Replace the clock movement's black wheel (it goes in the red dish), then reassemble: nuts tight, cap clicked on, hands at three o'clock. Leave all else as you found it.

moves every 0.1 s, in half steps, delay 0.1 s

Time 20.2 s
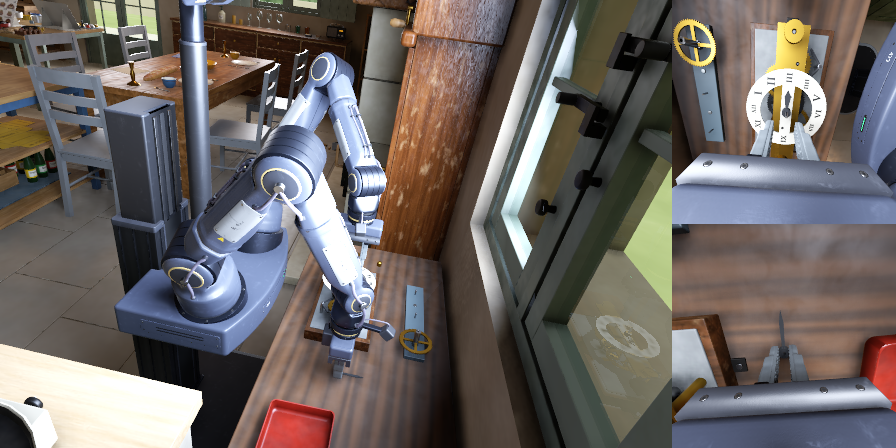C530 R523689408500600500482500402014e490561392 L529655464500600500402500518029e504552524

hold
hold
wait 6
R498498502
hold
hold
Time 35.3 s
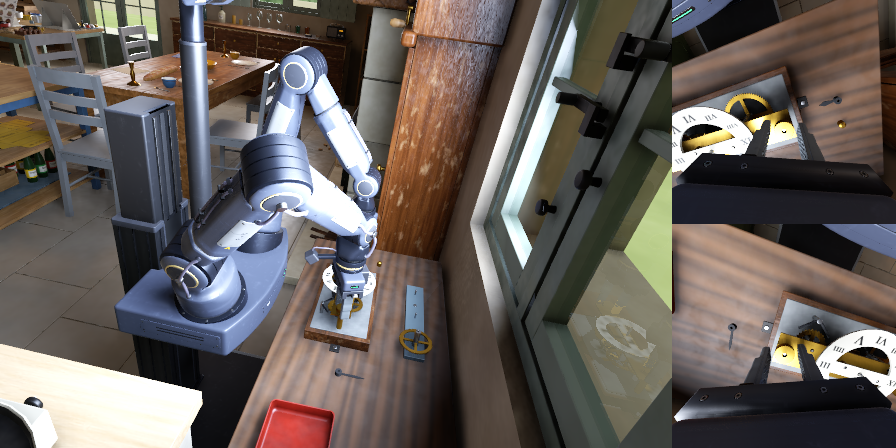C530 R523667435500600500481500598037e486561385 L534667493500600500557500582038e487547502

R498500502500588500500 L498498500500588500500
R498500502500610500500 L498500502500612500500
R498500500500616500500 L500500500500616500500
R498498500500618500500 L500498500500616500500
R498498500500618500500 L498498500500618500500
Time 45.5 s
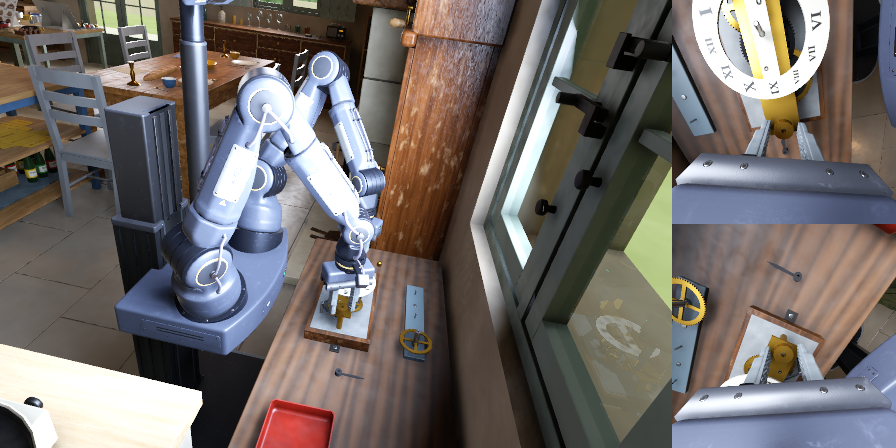C530 R523667435500600500400500498038e475547431 L534667493500600500429499570038e503553538

R498498500500618498500 L498500500500618500500
R498498500500616500500 L498500500500616500500
R498500498500616500500 L498498498500616500500
R498500498500616500500 L500498498498616500500
R498500500500616500500 L498498500498618500500
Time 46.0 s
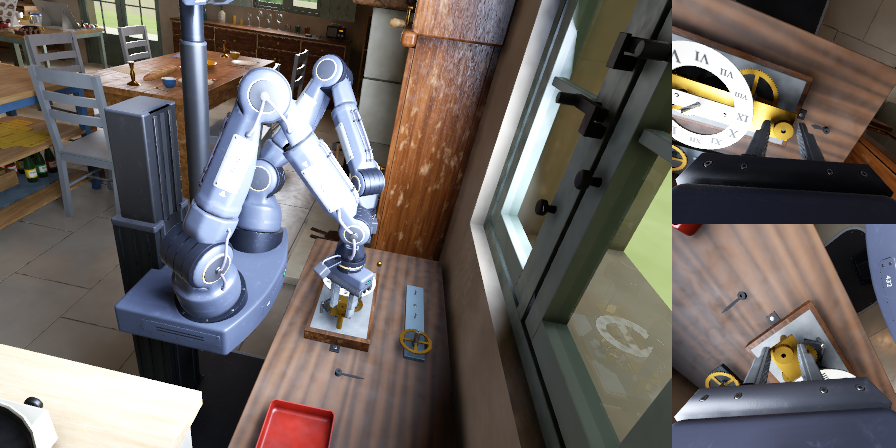C530 R523667435500600500439500580038e472550446 L534667493500600501514499599038e505556543

R498500500500616500500e494526574 L498500500500618500500
R498500500500608500500e494542595 L498500500500610500500
R498498498500570500500 L498498498500570500500
R500498500 L498498500500528500500
R500498498500504500500
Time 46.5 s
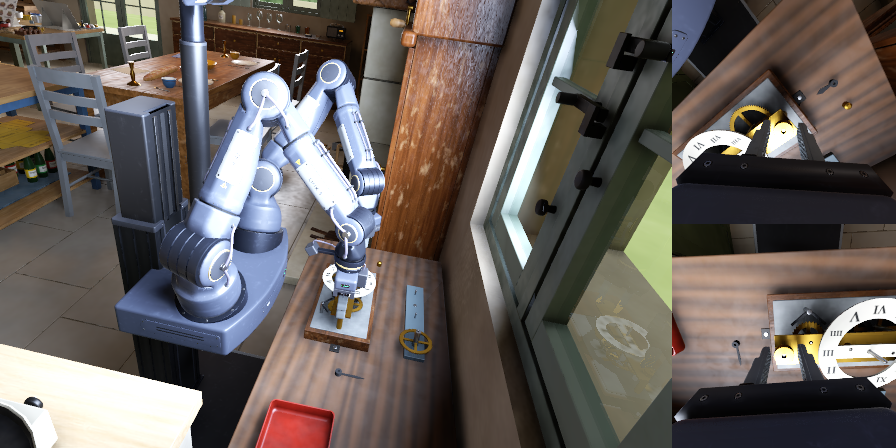C530 R523667435500600500518500598038e471556461 L534667493500600500583500556038e507559547

R498500498
hold
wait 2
R498498498500500500462e500506510 L498498498500500500462
Re499508516
hold
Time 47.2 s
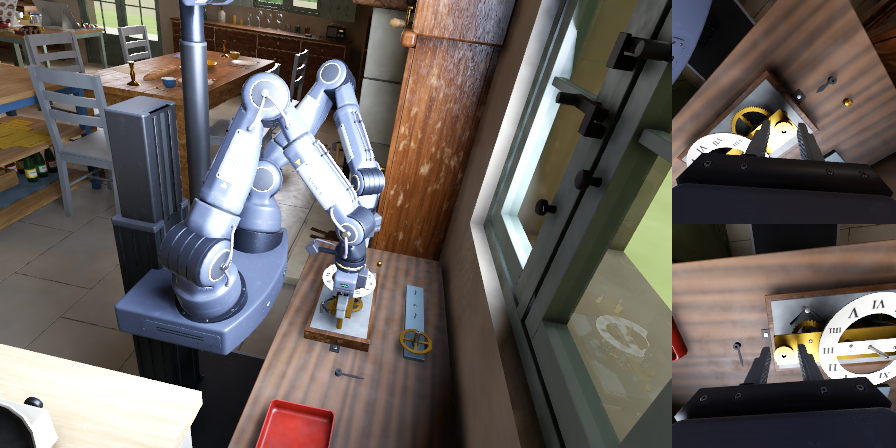C530 R523667435500600500519500598038e471557463 L534667493500600500583500555038e507559547

hold
hold
hold
hold
hold
R498500498500474500500e502500500 L498500498500474500500
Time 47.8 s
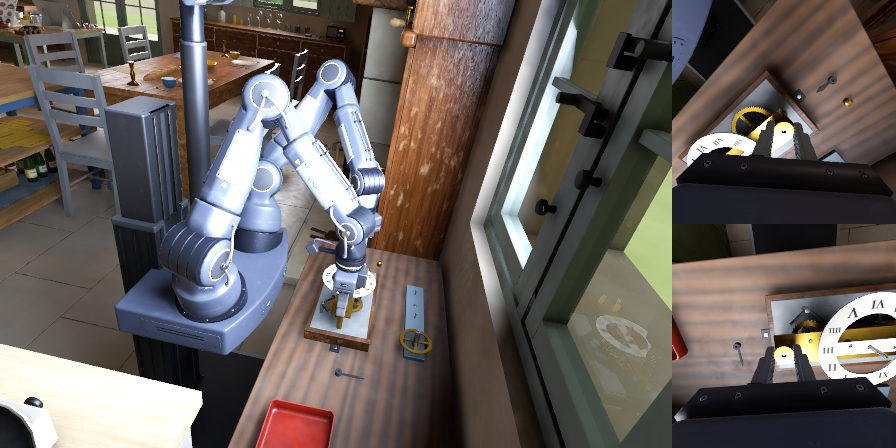C530 R523667435500600500518500598025e471557464 L534667493500600500583500555026e507559547

R498500498500430500500 L498500498500430500500
R498500498500396500500 L498500500500396500500
R498500500500386500500 L498500500500386500500
R498500500502382500500e506470426 L498500500500382500500
R498500500502384500500 L498500500502382500500
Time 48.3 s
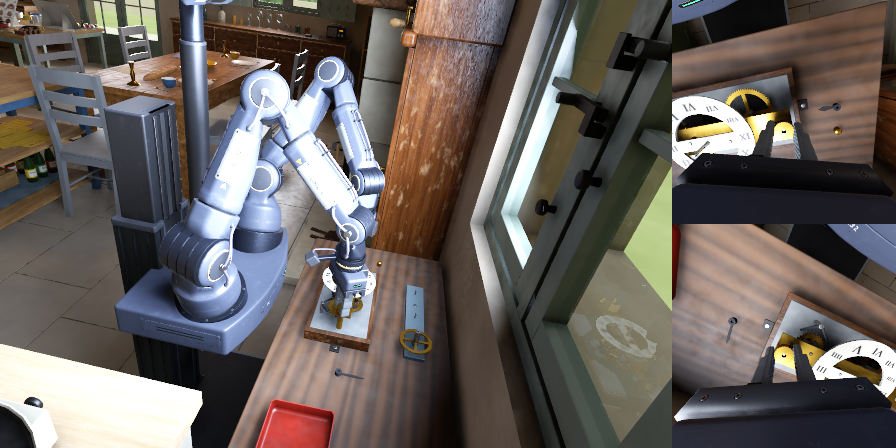C530 R523667435500600500440500580025e472552452 L534667493500600500516500599026e505556543

R498500500502382500500 L500500500502380500500
R498500500500382500500 L500500500500382500500
R498500500500382500500 L498500500500382500500
R498500500502382500500 L498500500502382500500
R496500501502382500500 L498500500502382500500
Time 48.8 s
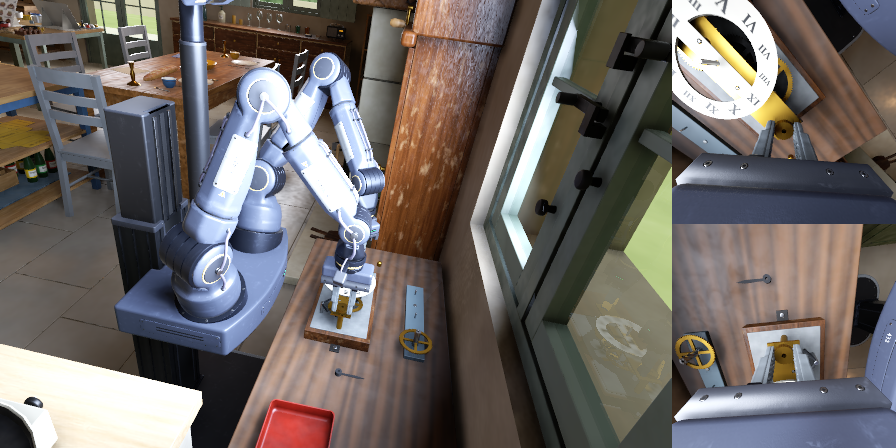C530 R523667435500600499400500499025e473548436 L534667493500600500429500571026e502553538

R496500501500382500500 L498500500500382500500
R496500501500382500500 L498500500500380500500
R496500501500386500500 L498500500500384500500
R496500501500382500500 L498500500500382500500
R496500501500382502500 L498500500500382500500
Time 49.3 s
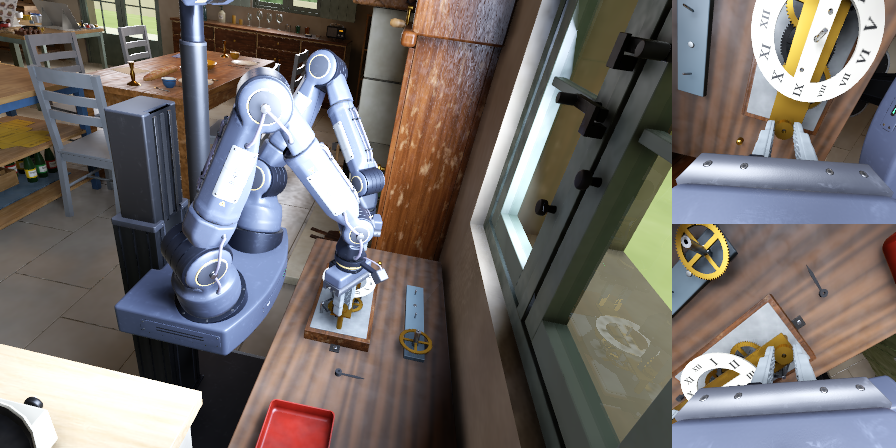C530 R524667435501600500450500413025e475547423 L534667492500600500403500475026e499550533

R496500501500382502500 L498500500500382500500
R496500501500382500500 L498500500500382500500
R496500499500384500500 L496500501500384500500
R496500499500384500500 L496500501500384500500
R496500499498382500500 L496500501500382500500
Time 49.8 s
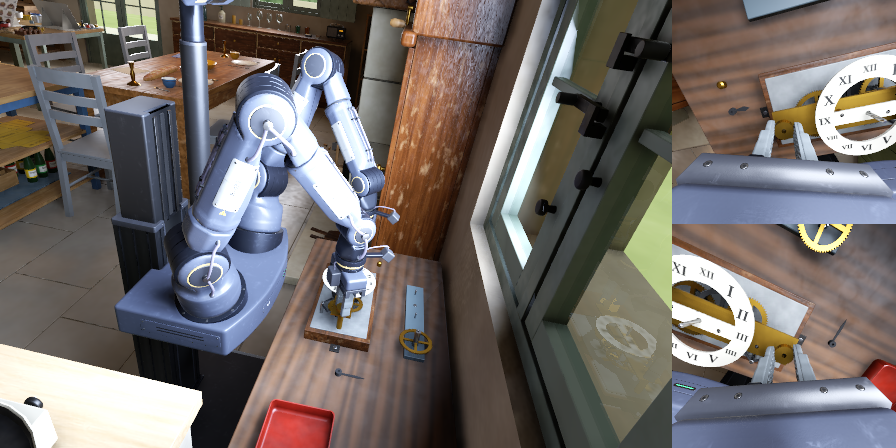C530 R523667435500600501559500419025e478549413 L534667493500600500483500401026e496548527

R496500499498382500500 L496500501500382500500
R496500499500384500500 L496500501500382500500
R498500498500386500500 L496500501500384500500
R498500498498384500500e508508478 L496500501500384500500
R498500498500382498500 L498500498500382500500
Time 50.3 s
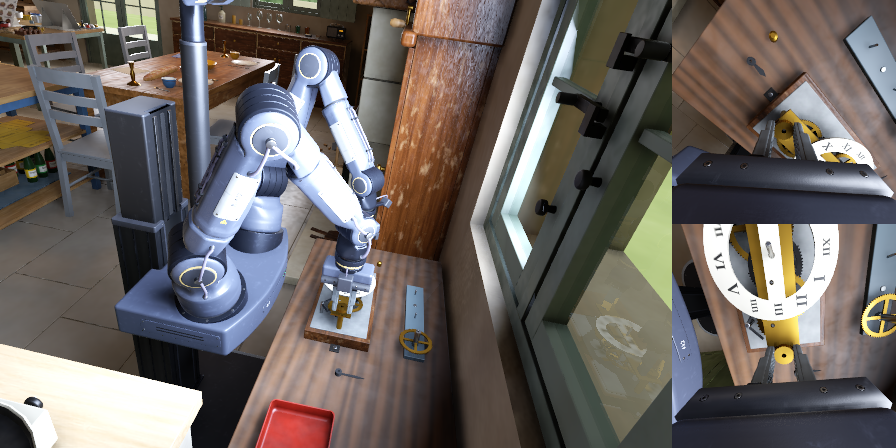C530 R523667436500600500600500500025e480551405 L534667493500600500570500429026e493547520

R498500498500384498500 L498500498500384500500
R498500498500386500500 L498500498500386500500
R498500498500386500500 L498500498500384500500
R500500498500382498500 L498500498500382500500
R500500498500382498500 L498500498500382500500
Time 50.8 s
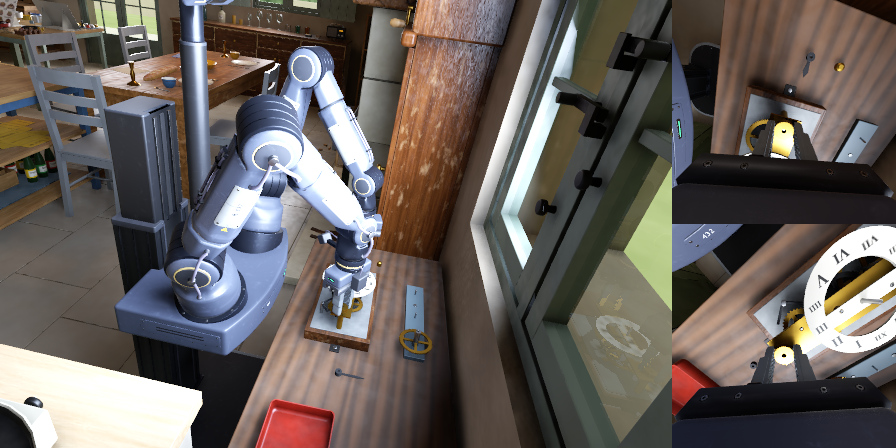C530 R523667435500600500541500591025e481554397 L534667493500600500594500535026e489546510

R500500498500384498500 L498500498500384500500
R500500500500406500500 L498500500500406500500e482504448
R500500500500454500500 L498500500500454498500
hold
L498500500500500500500
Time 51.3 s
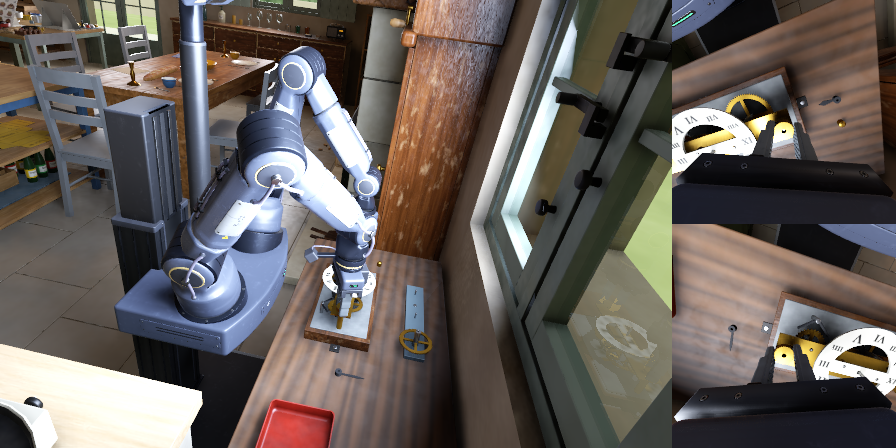C530 R523667435500600500480500598025e483556393 L534667493500600500556500583026e486547501

hold
hold
R500500500500500498512 L498500500500500500512
hold
hold
R498500500500502500500
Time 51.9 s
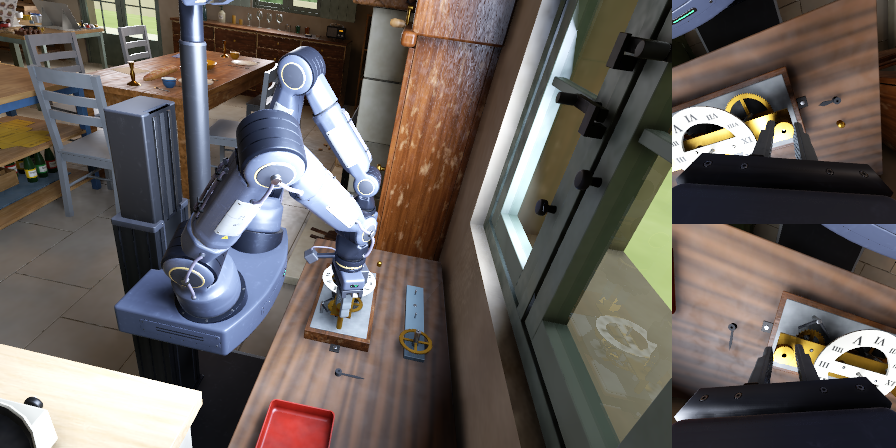C530 R523667435500600500479500598037e483556393 L534667493500600500556500583038e486547501

hold
hold
R498498500500524500500 L498498500500526500500
R498498500500570500500 L500498500500570500500
R500498502500604500500 L500498500500604500500
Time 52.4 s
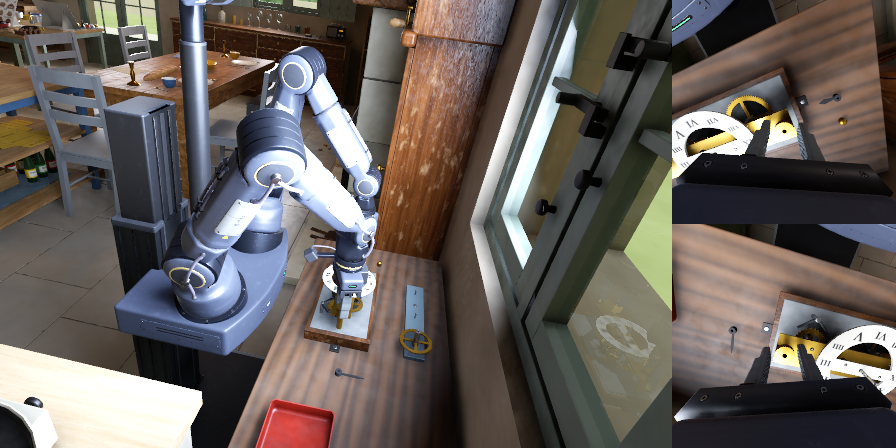C530 R523667435500600500511500599037e482555394 L534667493500600500579500562038e487546504

R498498502500614500500 L498500500500614500500
R498498500500618500500e492484534 L498500500500618500500
R498500500500616500500 L498498502500616500500
R498500500500616500500 L498498502500616500500
R498500500500616500500 L498500500500616500500
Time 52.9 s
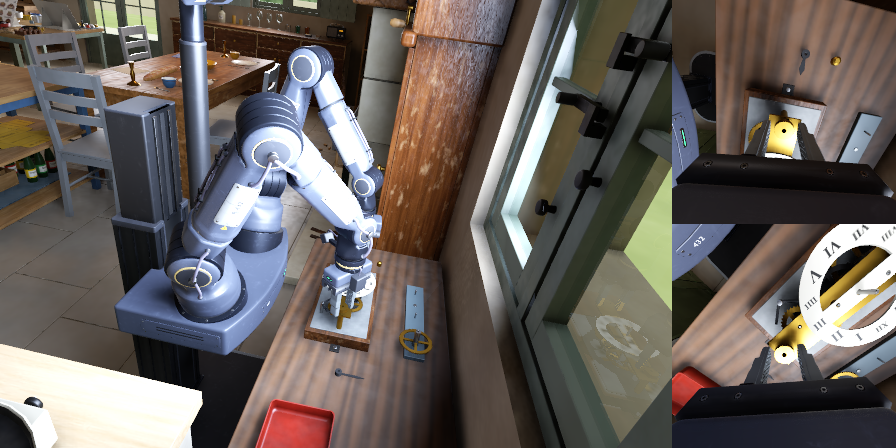C530 R523667435500600500591500541037e480552402 L534667493500600500593500463038e491546515

R498498500500616500500 L498500500500616500500
R498498500500618500500 L498498500500616500500
R498498500500616500500 L498498500500616500500
R498500500500618500500 L498498500500618500500
R498500500500618500500 L498500500500618500500
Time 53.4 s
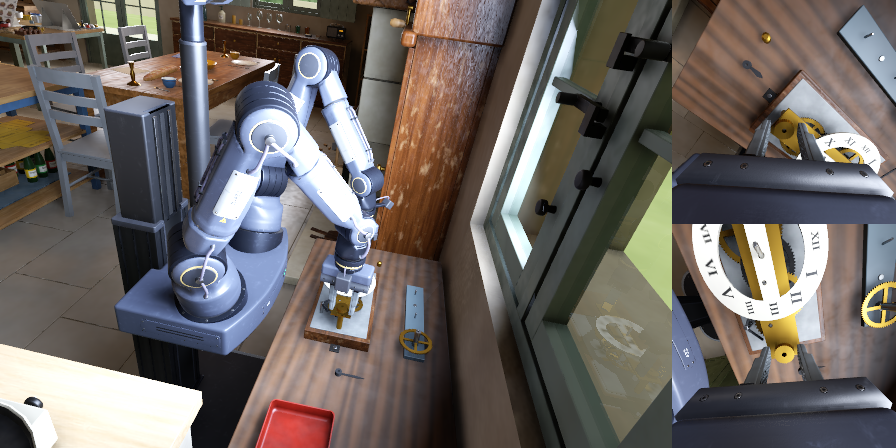C530 R523667435500600500587500450037e478549409 L534667493500600500525500403038e495547523

R498500500500616500500 L498500500500616500500
R498498500500616500500 L498500500500616500500
R498498500500618500500e492494542 L498498500500616502500
R500498500500616500500 L498498498500616502500
R500500500500618500500 L500498498500618500500
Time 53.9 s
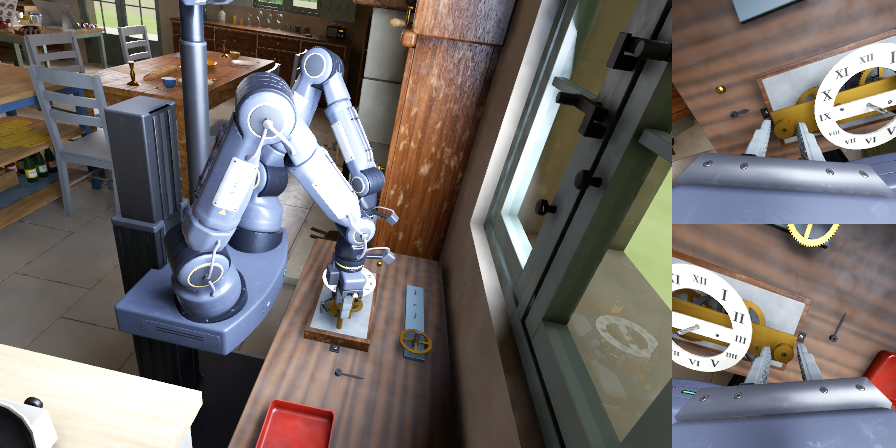C530 R523667435500600500491500400037e476547419 L534667493500600500422500437038e498549530

R498500500500616500500 L498500500500616500500
R498500500500618500500 L498500500500618500500
R498498500500618500500 L498500500500620500500
R498498498500614500500 L498498500500616500500
R498498498500618500500 L498498500500618500500
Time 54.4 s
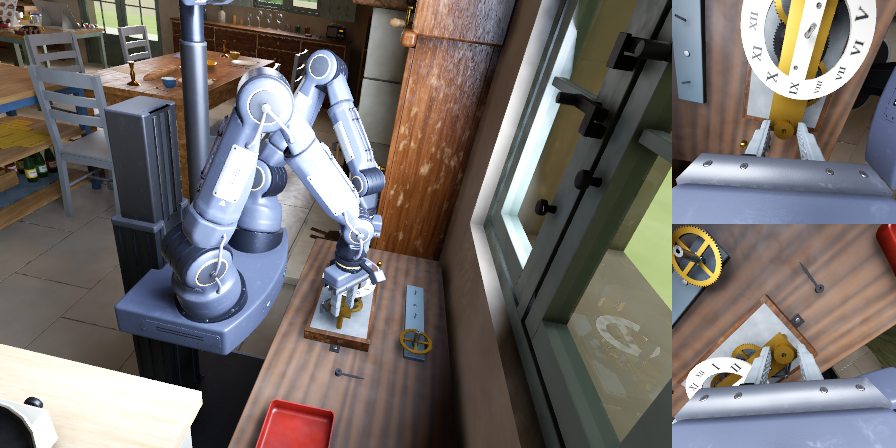C530 R523667435500600500410500457037e474547430 L534667493500600500406500535038e501552535

R498500500500618500500 L498498500500618500500
R498500500500618500500 L498500500500618500500
R498500500500616500500 L498500498500616500500
R498500498500618500500e492514565 L498500498500618500500
R498498500500616498500 L498498500500616500500
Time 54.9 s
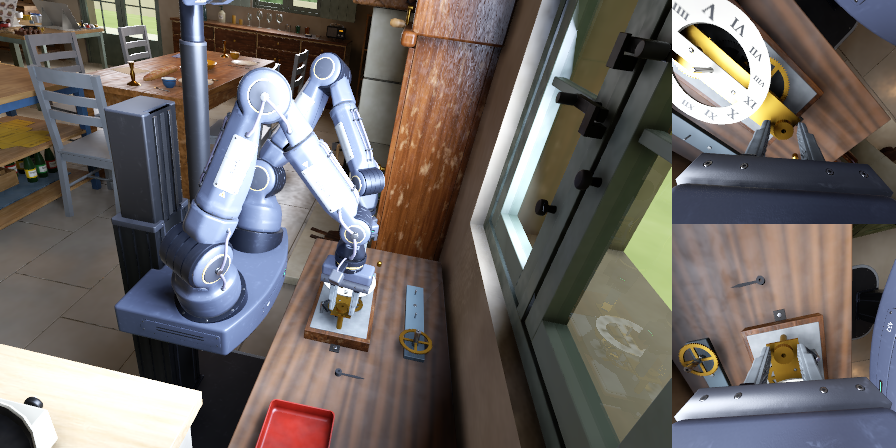C530 R523667435500600500413500549037e473549444 L534667493500600501474499597038e504554540

R498498500500614500500 L498498500500614500500
R498500498500616500500 L500498498498618500500
R498500498500618500500 L500500498500620500500
R498500500500616500500 L498500500500616500500
R498498500500592500500e498534562 L498498500500592500500
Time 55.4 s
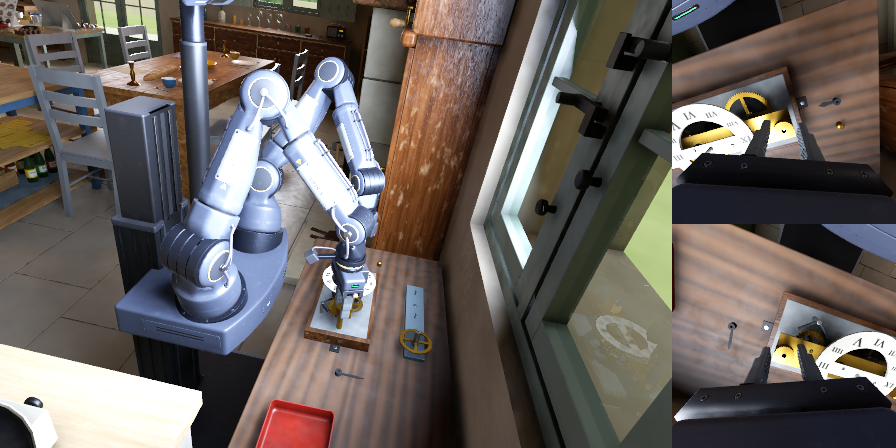C530 R523667435500600500498500600037e471556460 L534667493500600500570500571038e506558546

R498498498500546500500 L498498500500548500500
R498500498
R498500498500500500500
hold
hold
R498500498500500500463 L498498498500498500462
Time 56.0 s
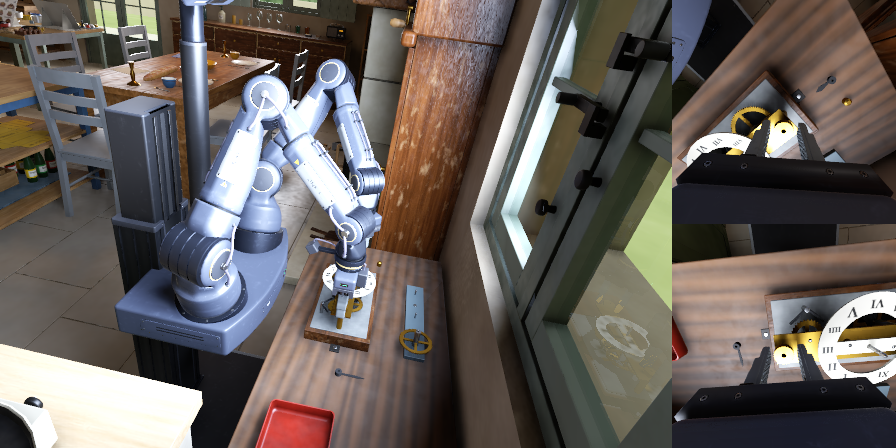C530 R523667435500600500518500598037e471558465 L534667493500600500583500555038e507559547

R498500498500492500500 L498498498500492500500
R498498498500454500500 L498498498500454500500
R498498498500410500500 L498498498500410500500
R498498498500388500500 L498498498500388500500
R498500500500384500500 L500498498500384500500
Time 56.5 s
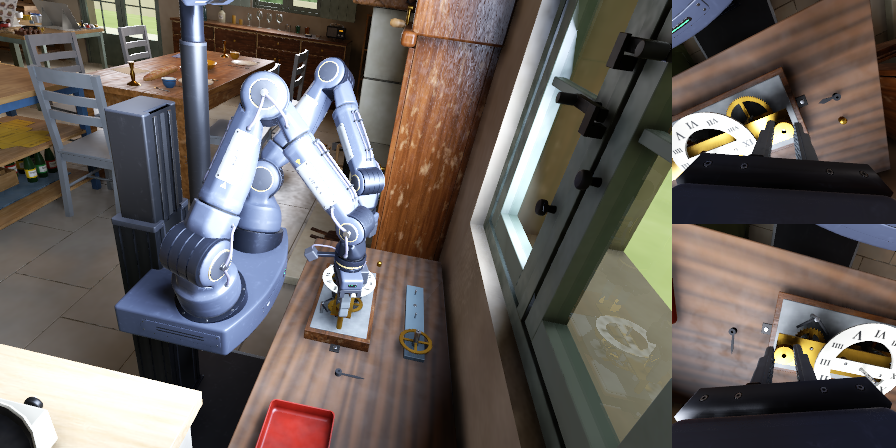C530 R523667435500600500457500590026e471554457 L534667493500600500535500594026e505557544

R498498500500382500500 L500498500500382500500
R498498500502384500500 L500498500500384500500
R498498500502384500500 L500498500500384498500
R498498500500384500500 L500498500502384500500
R498498500500382500500 L500498500502382500500
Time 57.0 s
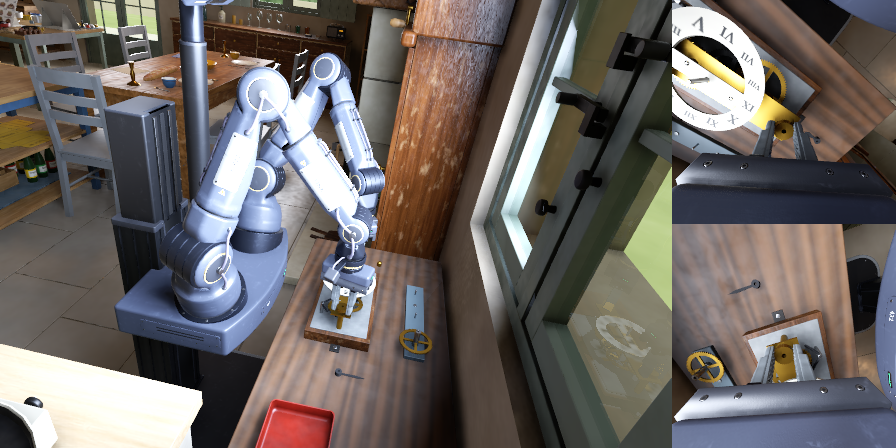C530 R523667435500600500400500509026e473549441 L534667493500600500437500578026e503554539

R498498500500386500500 L498498500500384500500
R496498501500382500500 L498498500500380500500
R496498501500384500500 L498498502502384500500
R496498501500384502500 L498498502502384500500
R496498501500386502500 L498498502502384500500
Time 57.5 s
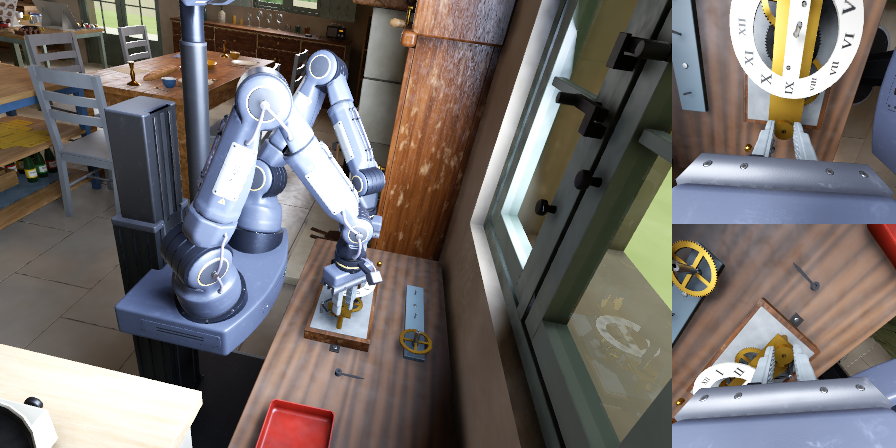C530 R524667435500600500443500418026e475547428 L534667492500600500401500484026e500551534

R496498501500386502500 L498498502500384500500
R496498501500384502500 L498498500500384500500
R496498501500384500500 L498498500502384500500
R496498499500382500500 L496498501500382500500
R496496499500384502500 L496496501500384500500
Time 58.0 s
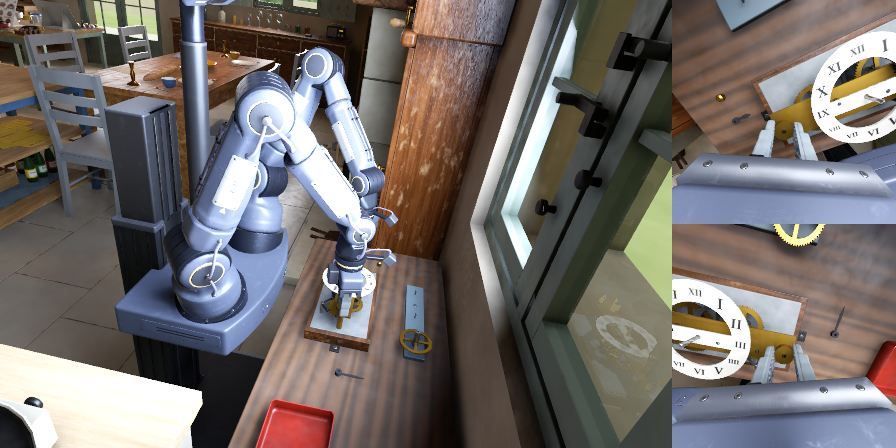C530 R524667435501600500532500405026e477548416 L534667493500600500454500411026e497549529

R496496499498384500500 L496496501500382500500
R496496499498382500500e507504472 L496496501500382500500
R496496499500382500500 L496496501500382500500
R496496499500384500500 L496496501500384500500
R498496498498384500500 L496496501500384500500
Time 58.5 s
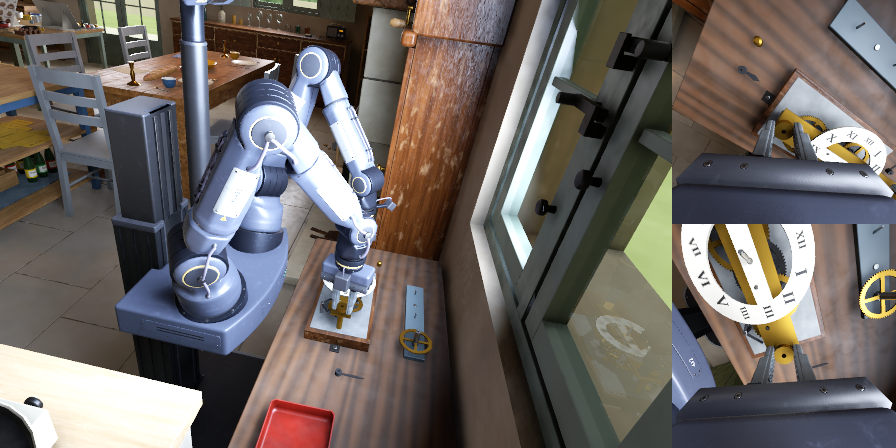C530 R523667436500600500598500479026e479550408 L534667493500600500553500415026e494547522

R498496498498382500500 L496496499500382500500
R498496498500382500500 L496496499500380500500
R498496498500382500500 L498496498500382500500
R498496498500382500500 L498496498500382500500
R500496498500384500500 L498496498500384500500
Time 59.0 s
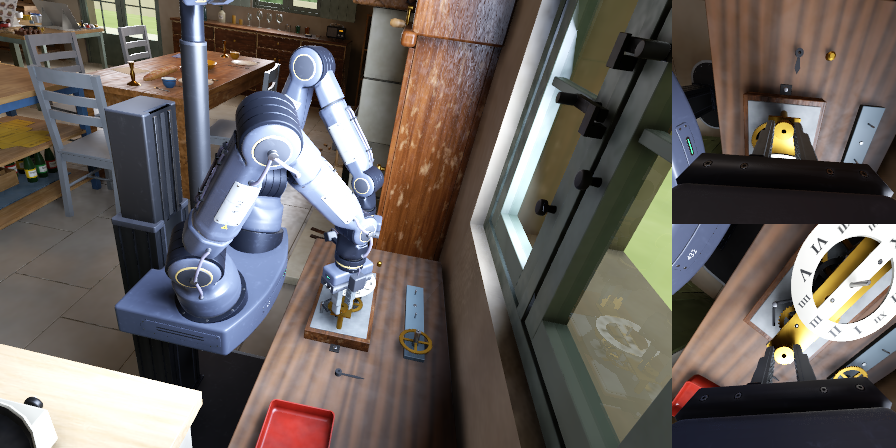C530 R523667435500600500567500574026e481552400 L534667493500600500600500503026e490546513

R500496498500382500500e504510479 L498496498500382500500
R498496498500384498500 L498496498500384500500
R498498500500392498500 L498498500500392500500e479504445
R498500500500430500500 L498498500500430498500
R498500500 L500498500500474498500
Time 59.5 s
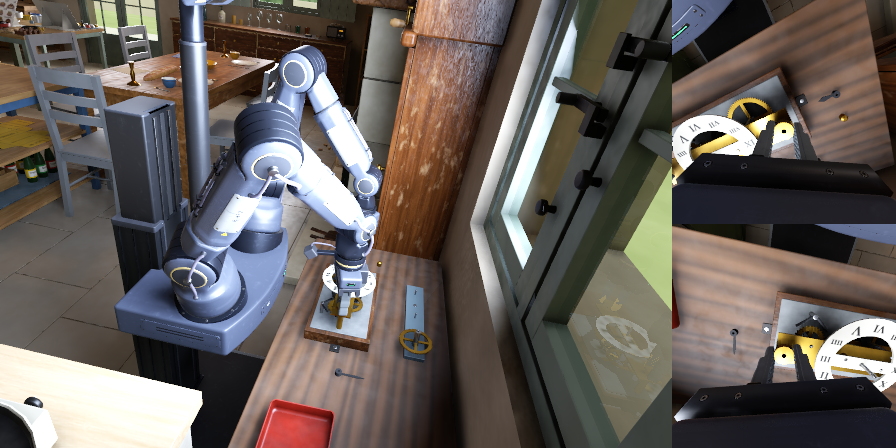C530 R523666435500600500481500598026e482555395 L534666493500600500557500582026e485546502

R500498500500496500500 L498500500500496500500
hold
hold
R498494500 L500492500
R498488500 L498486500
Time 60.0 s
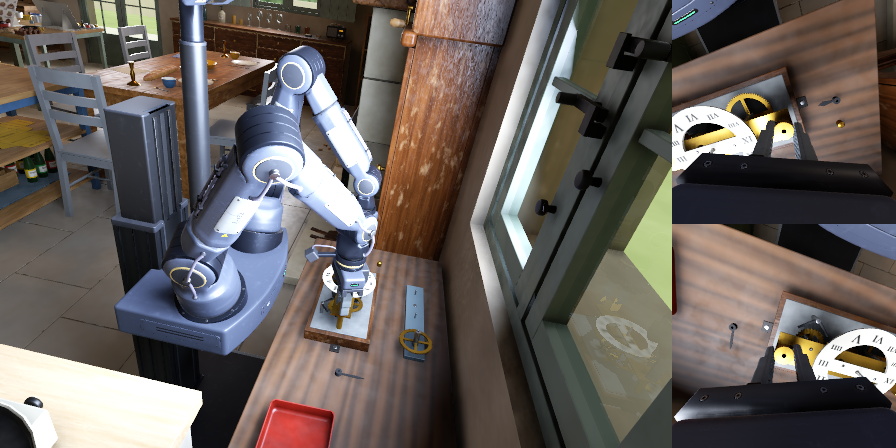C530 R523666435500600500480500598026e482555394 L534666493500600500556500583026e485546501

R498478500 L498478500e482496499
R495472497 L497472505500502500500e473494497
R487474484500506500500 L492474520500508500500e476492513
R473482466500514500500 L486482541500514500500e482488536
R459496447500524500500 L479496569500524500500
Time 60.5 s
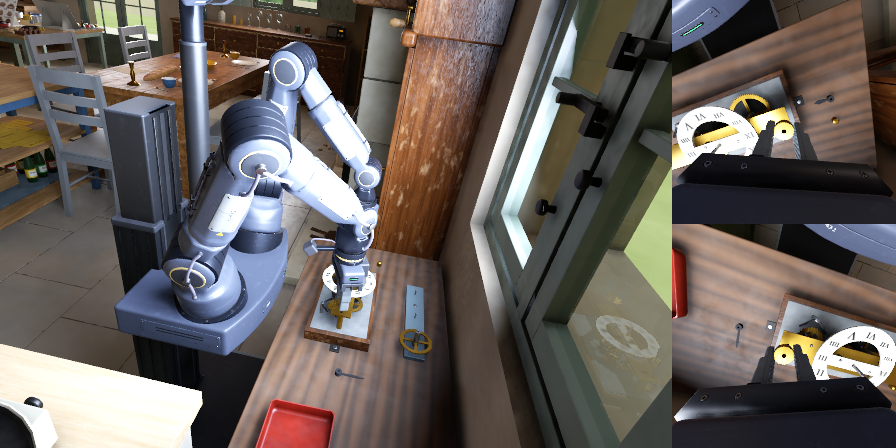C530 R521661432500600500484500599026e475552393 L532661496500600500560500580026e480544505

R450512430500532500500 L474510587500532500500
R452534430500536500500 L476532586500536500500
R460554439498536500500 L483552572500536500500
R472574448498536500500 L491574561500536500500
R480584459500534500500 L495586548502534500500
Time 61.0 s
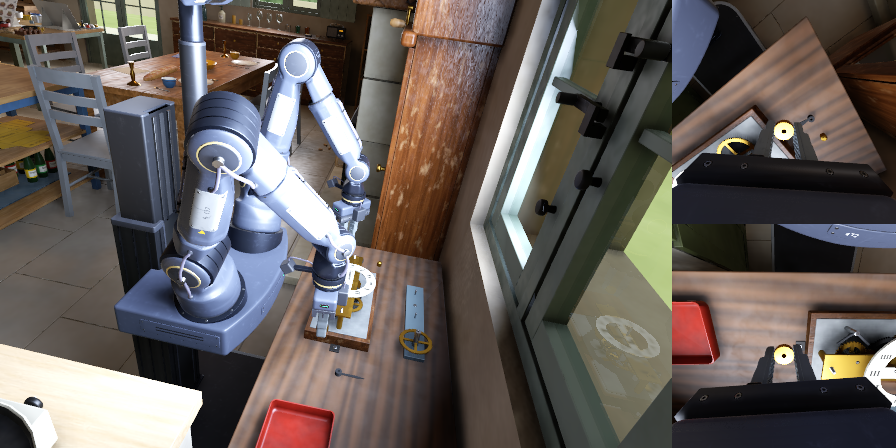C530 R511671416500600500515500599026e469552389 L528671516500600500581500558026e488545517

R486580470500528500500 L497582535502528500500
R490564480500518500500 L498566523500520498500
R494546489500510500500 L496548513498512498500
R497534496 L497534505
R498522500 L498520502
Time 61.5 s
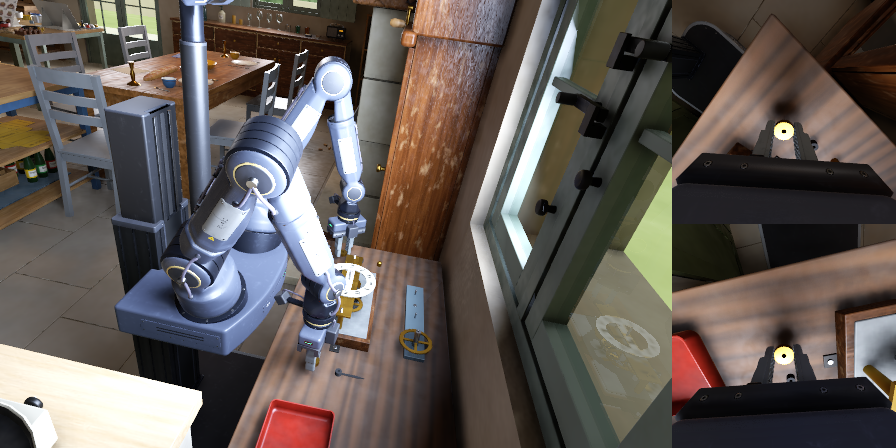C530 R509688411500600501530500595026e483558388 L527688521500600500590500544026e506553519

R500512500500500498514 L498512500500500500514
R498504500 L498506500
hold
hold
hold
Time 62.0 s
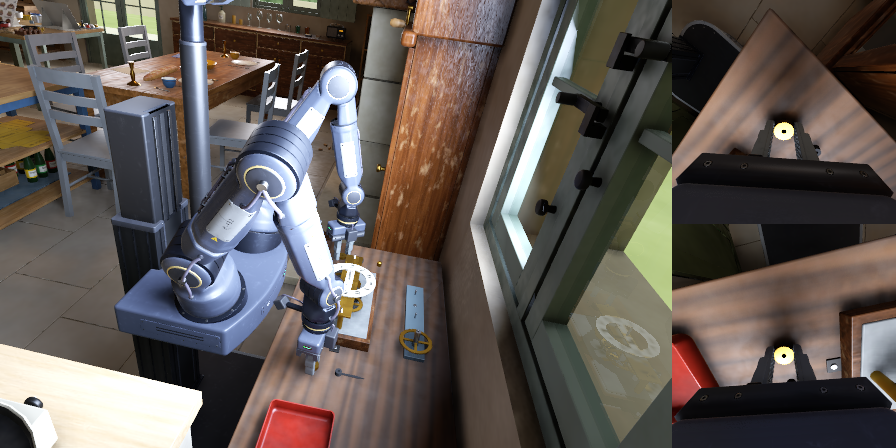C530 R509689411500600500530499595040e485559389 L527689522500600500590500544040e508555519

R498500500
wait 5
R500498502
hold
hold
R498500500
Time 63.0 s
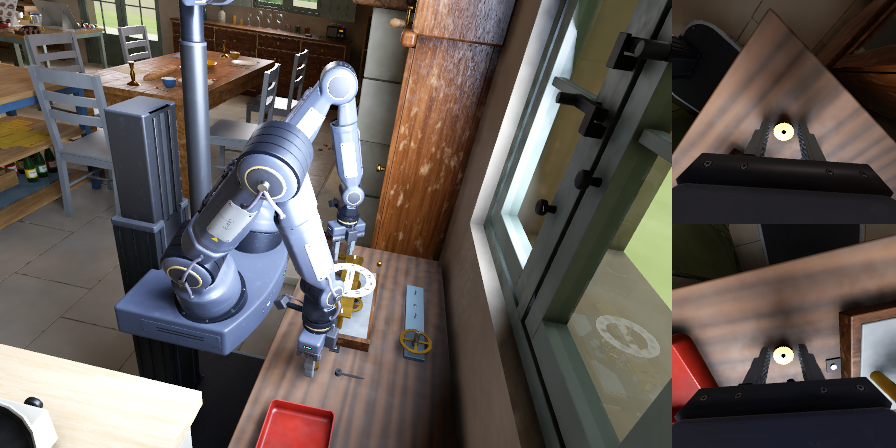C530 R509689411500600500530499595040e485559389 L527689522500600500590500544040e508555519

hold
R498498500 L500496500
R498488502 L500488498
R501472504498504500500 L497474496500502500500
R502448510498512500500 L498450490500510500500
R505426517500518500500 L499428482500518500500
R509410525500526500500 L498412470502528500500
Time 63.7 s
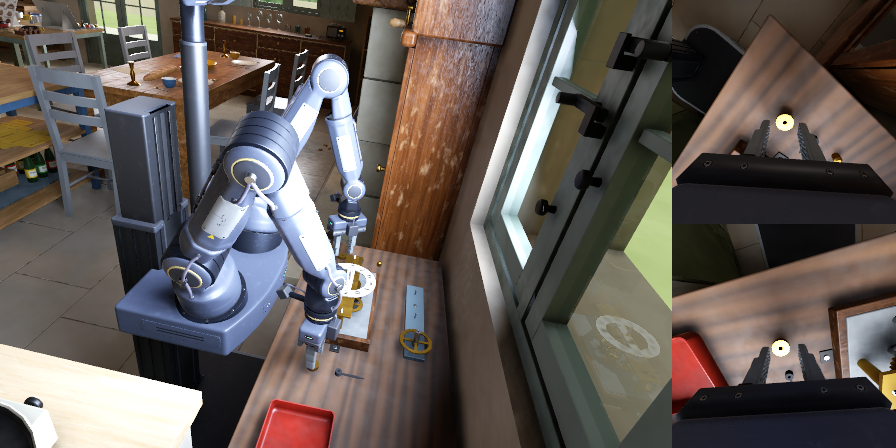C530 R510679413500600500537500593040e475554389 L528680519500600500592500538040e497549519

R514406528500534500500 L498408460502534500500
R520420510500536500500 L502418445500536500500e426478530
R524438489502536500486 L505432430500538500518
R523462473502528500500 L507454411500540500500
R519484470500524500500 L507472397500540500500
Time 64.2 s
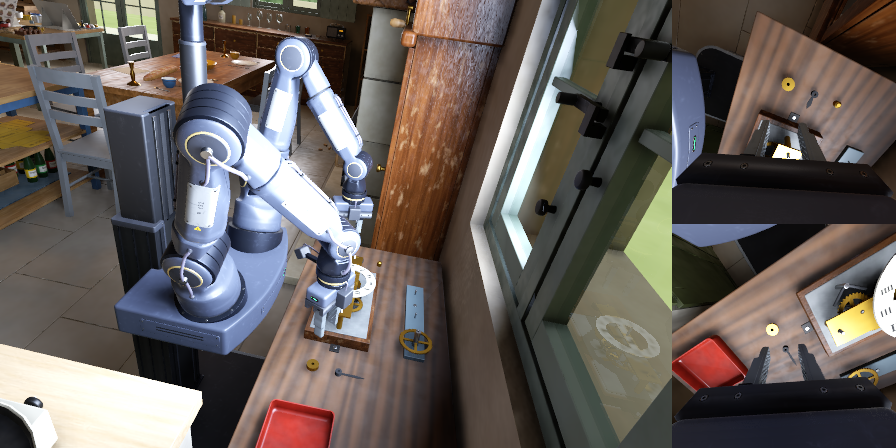C530 R515661413501600500562499578031e462549391 L529661504500600500600500506040e480543522

R510496480498550500500 L507480391500538500500
R502498491500584500500 L507482389500538500500
R498498500500600500500 L502486396498538500500
R498498500500604500500 L498490405498538500500
R498500502500604500500 L494494418498536500500
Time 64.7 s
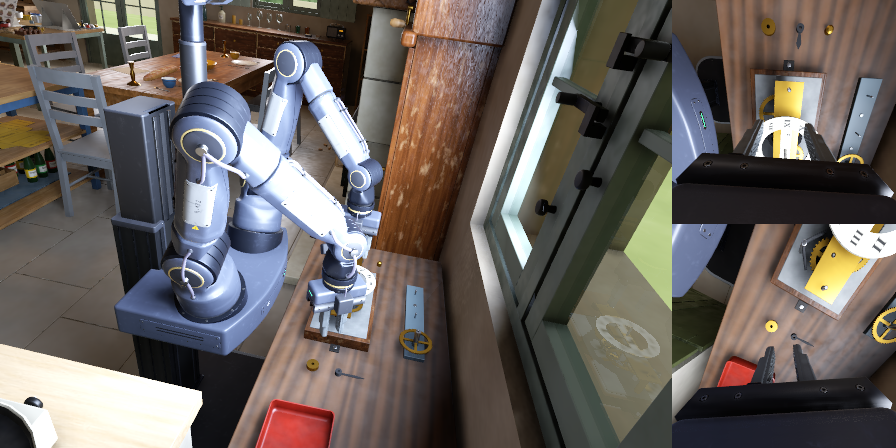C530 R516661411500600500599500512026e462549392 L530657474500600501595500469058e483544509

R498500502500604500500 L490498429500534500500
R498500502500604500500 L490500449500526500500
R498498500500604500500 L494502467498526500500
R498498500500604500500 L497500486498554500500
R498498502500606500500 L497500496498588500500
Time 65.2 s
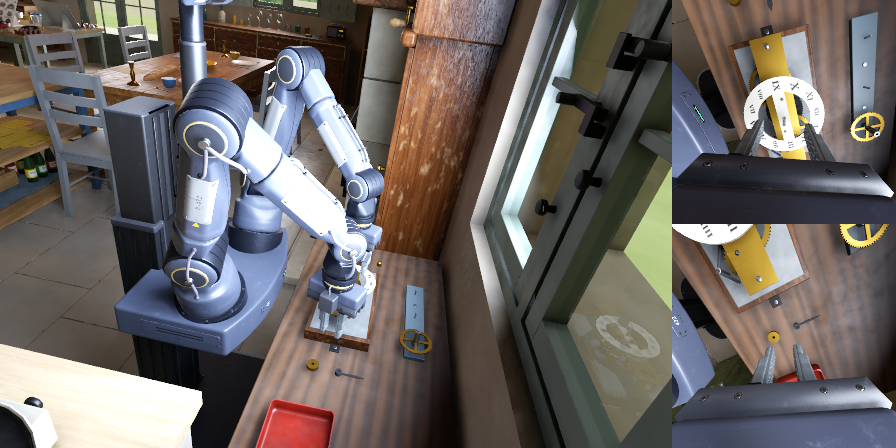C530 R516661410500600500575500434026e462548395 L529657464500600500582500443058e486546503

R498498502500606500500 L498498502500608500500
R498498502500606500500 L498498502500614500500
R498498500500606500500 L498498502500616500500
R498500500500596500500 L498500502500612500500
R498500500500564500500 L498500502500612500500
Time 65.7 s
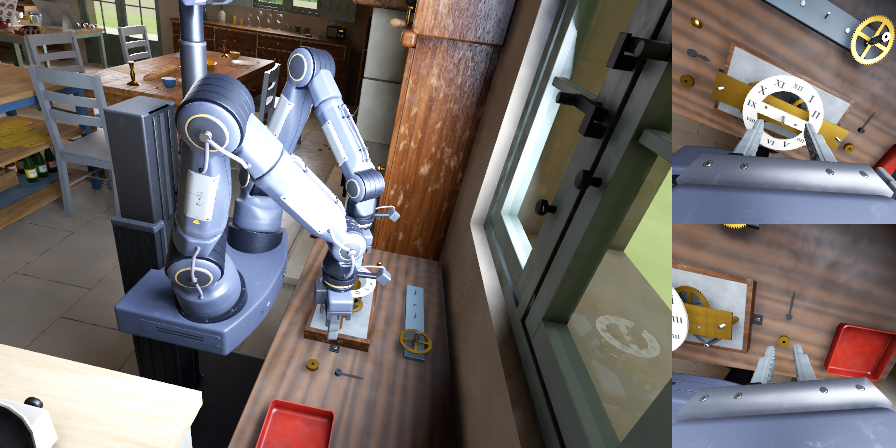C530 R516661411500600500487500401026e462547398 L529657464500600500487500401058e492547511

L498498500500612500500
L498498500500612500500
L498500500500614500500
L498500502500612500500
L498498502500612500500
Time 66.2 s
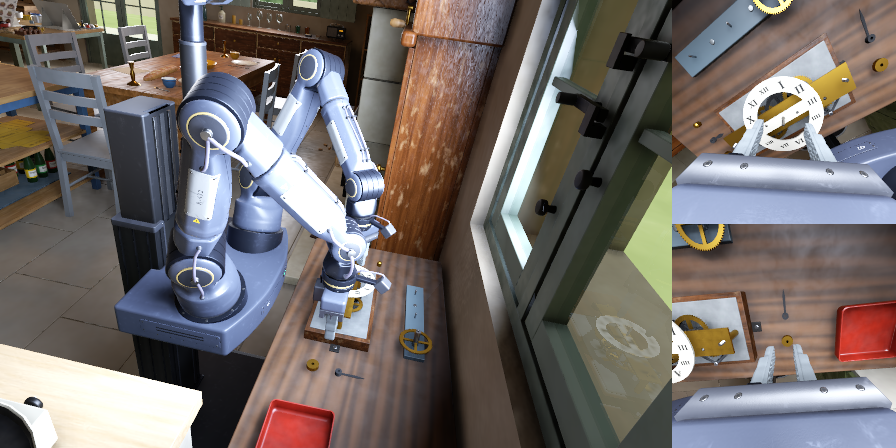C530 R516661411500600500482500402026e462547398 L529657464500600500409500458058e498549516

L498498500500616500500
L500500500500606500500
L498500500500566500500
L498498502500526500500
L498498500500504500500
